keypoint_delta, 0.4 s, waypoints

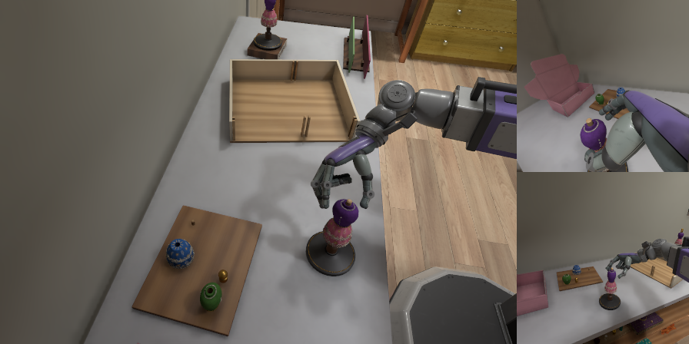R 186 555 423, 2 65 -76, -100 -1 -4, 63, tips 15 8 122, 24 86 123, 6 86 123, -8 31 75, -18 31 67. Camera 730, 3 75 67, 100 -4 0

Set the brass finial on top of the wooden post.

R452501558494501504525501499t500508500i499491500m500491500r500500503l500502503
